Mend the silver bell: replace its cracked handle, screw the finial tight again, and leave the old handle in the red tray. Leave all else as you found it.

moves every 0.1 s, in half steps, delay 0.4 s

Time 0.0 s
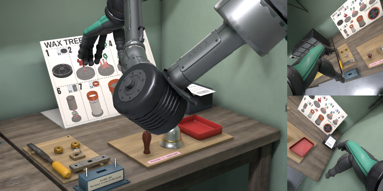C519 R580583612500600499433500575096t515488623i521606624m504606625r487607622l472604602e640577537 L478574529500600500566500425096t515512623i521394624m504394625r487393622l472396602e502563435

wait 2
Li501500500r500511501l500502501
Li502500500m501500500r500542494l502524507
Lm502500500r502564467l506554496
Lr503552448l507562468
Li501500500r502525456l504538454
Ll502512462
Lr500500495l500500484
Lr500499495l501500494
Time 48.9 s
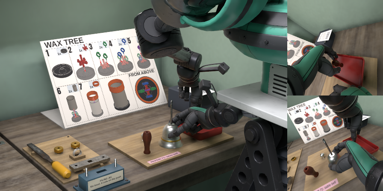C519 R520637575421561504504500600042t516518624i524575626m508577625r490543556l478542551e618586496 L538631604500600500478500402037t514479625i524427626m507427626r490459564l479461559e504550508

L449444464498528499500
Rt498516497m498490498 L434468454498538499500
L425482449498542499500
L420494438498542499500
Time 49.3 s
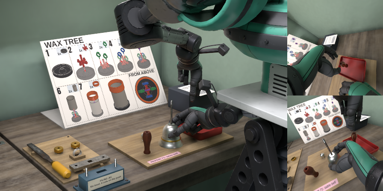C519 R520637575421561504504500600042t516518624i524575626m508577625r490543556l478542551e618586496 L536614602500600501477500403038t514480625i524427625m507427626r490460566l478461560e491543505

L424500434498542499500
L430510425496540499500e446500439
L434520418496540499500e452504435
L440530409498540499500e457510431
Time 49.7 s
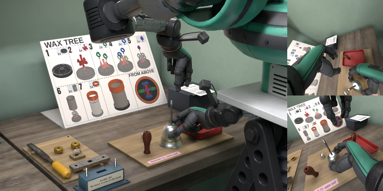C519 R519637575421561504504499600042t517518624i524574626m507577625r490543556l478542551e618586496 L523607593499600501454500411038t514480625i524427625m507427626r490460566l478461560e476541496

L447538406499542497500e464514429
Rt496517497i499493499 L457552414499538497500
L466566430498530499500
L478566456498518499500
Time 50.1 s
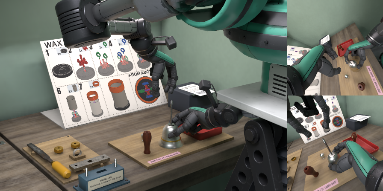C519 R519637575421561504504499600042t517518624i524574626m507577625r490543556l478542551e618586496 L509609577499600500431500427038t514480625i524427625m507427626r490460566l478461560e466541482

L488556481
L497538497
L502522501
L499508502
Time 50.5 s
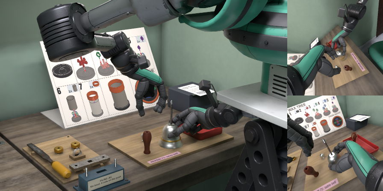C519 R519637575421561504504499600042t517518624i524574626m507577625r490543556l478542551e618586496 L502619561500600501416500445038t514480625i524427625m507427626r490460566l478461560e463546473

hold
hold
L499502502
Rt495517497
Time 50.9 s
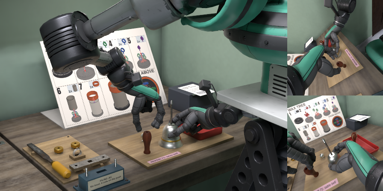C519 R520637575421561504504499600042t517518624i524574626m507577625r490543556l478542551e618586496 L501626560500600501416500446038t514480625i524427625m507427626r490460566l478461560e464548473

L499506502
L499516502
L499528502t501495500i500504500m500504500
L499532502t501489500i500509500m500510500
L497528501t501497499i500501500m500501499
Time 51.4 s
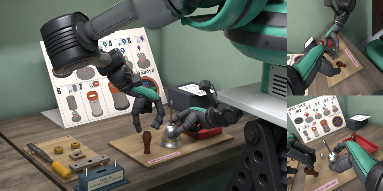C519 R520637575421561504504499600042t517518624i524574626m507577625r490543556l478542551e618586496 L501626560500600500416500446038t514480625i524427625m507427626r490460566l478461560e465548473

L499522502t500493499i499503500m500503499r500500499l501500499
L499516502t500497500i500503500m500504500r500499500l501500500
Lt500497500i500505500m500504500r500499500
L497504501t500497500i500505500m500504500r500500501
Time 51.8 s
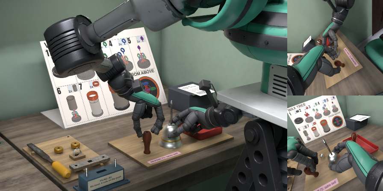C519 R519637575421561504504499600042t517518624i524574626m507577625r490543556l478542551e618586496 L501631560500600500416500446026t515473625i524432625m507433626r490460566l478461560e467551474

L499502502t500498499i500501499m500501499
Lt500494498i500502499m499503499r500500498l500500499
Rt494516496 L499500502t501490497i499503499m499505498r500500497l500500497
L499488502t501490497
